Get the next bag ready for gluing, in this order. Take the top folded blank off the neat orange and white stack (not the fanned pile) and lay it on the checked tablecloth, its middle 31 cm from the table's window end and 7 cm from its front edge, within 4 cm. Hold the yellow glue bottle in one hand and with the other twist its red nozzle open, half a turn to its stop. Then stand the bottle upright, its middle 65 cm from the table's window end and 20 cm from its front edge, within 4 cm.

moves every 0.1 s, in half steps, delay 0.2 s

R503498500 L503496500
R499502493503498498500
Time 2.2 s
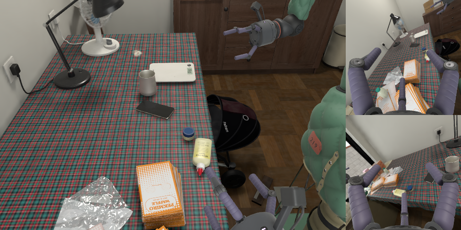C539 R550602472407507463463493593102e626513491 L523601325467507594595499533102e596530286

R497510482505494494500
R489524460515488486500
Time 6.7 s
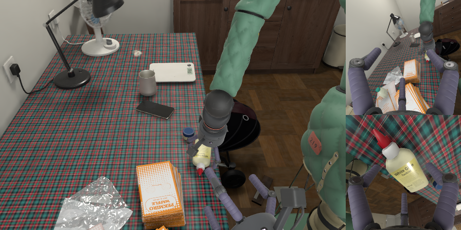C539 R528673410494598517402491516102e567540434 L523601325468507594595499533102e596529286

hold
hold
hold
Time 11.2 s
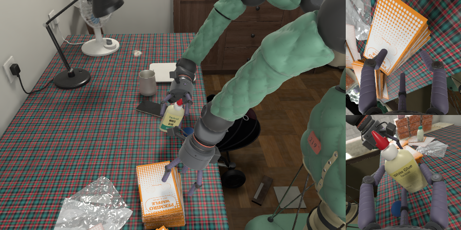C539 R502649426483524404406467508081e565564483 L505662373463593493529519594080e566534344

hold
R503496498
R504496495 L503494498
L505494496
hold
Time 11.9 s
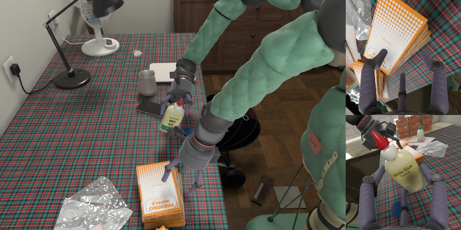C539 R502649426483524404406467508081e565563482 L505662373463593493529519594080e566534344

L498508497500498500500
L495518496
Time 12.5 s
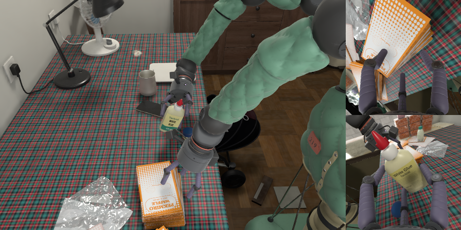C539 R502649426483524404406467508081e565563482 L504665373463593492528519594080e565536345

L508512501
L520506503
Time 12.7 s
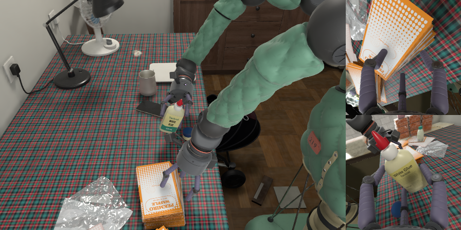C539 R502649426483524404406467508081e565563482 L503668373463593492527519594080e564538345

L529500505
L536500505
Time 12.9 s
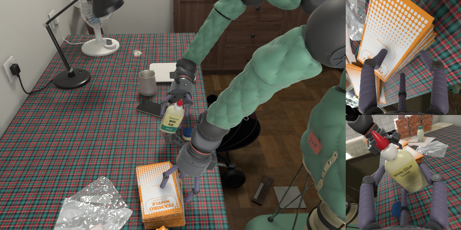C539 R502649426483524404406467508081e565563482 L503668373463593492527519594080e563539345

L538500506
L534500504
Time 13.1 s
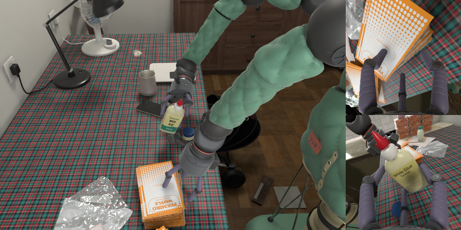C539 R502649426483524404406467508081e565563482 L506669373463592492527519594080e564539345

hold
L514500499
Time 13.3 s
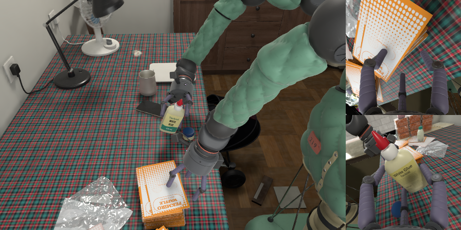C539 R502649426483524404406467508081e565563482 L508669374463592492527519594080e565538346

hold
hold
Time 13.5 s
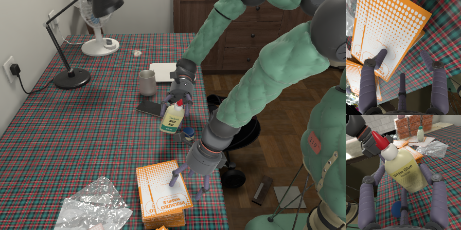C539 R502649426483524404406467508081e565563482 L510669374463592492527519594080e565538346

L504500499
hold
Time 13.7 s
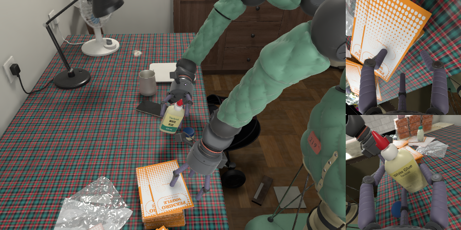C539 R502649426483524404406467508081e565563482 L510669374463592492527519594080e565538346

L503496498500500503481
L500488497497500512500
L500484497495500526469
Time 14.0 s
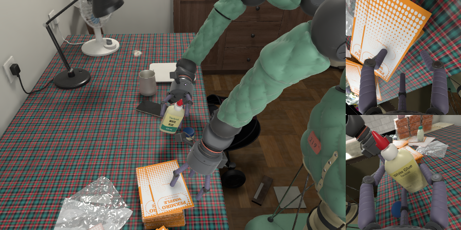C539 R502649426483524404406467508081e565563482 L510669374463592492527519594080e565538346

L499484498492500539500
L500488500491500547460e510524520
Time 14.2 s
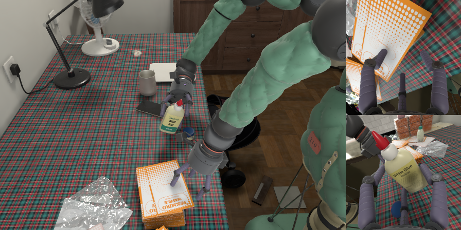C539 R502649426483524404406467508081e565564482 L510668374460591491526521594080e566538346

L497490500491500550467
L496492501492500552474
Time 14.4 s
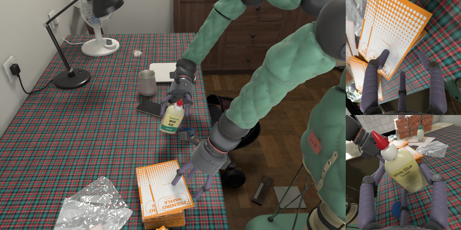C539 R502649426483524404406467508081e565563482 L510667374450586488524526593063e568538347

L494494499492502552500
L494494499490502553489
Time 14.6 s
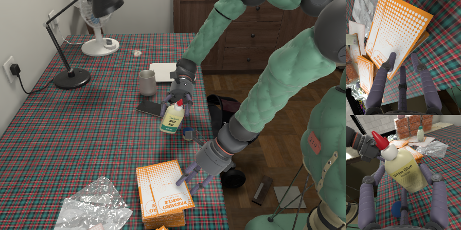C539 R502649426483524404406467508081e565564482 L510667374439578486520532593036e568540349

L493494498490500553500
L493492498489500549500
